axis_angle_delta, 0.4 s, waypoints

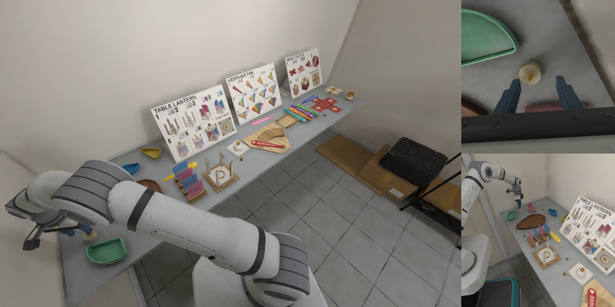R 363 618 58, 0 0 -100, 11 99 0, 52. Base. Head -14 47. Camera 1 131 736, 66 -16 -73, -24 -97 0

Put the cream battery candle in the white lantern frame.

position: -0.4 -1.2 -1.2
head: -0.1 0.0
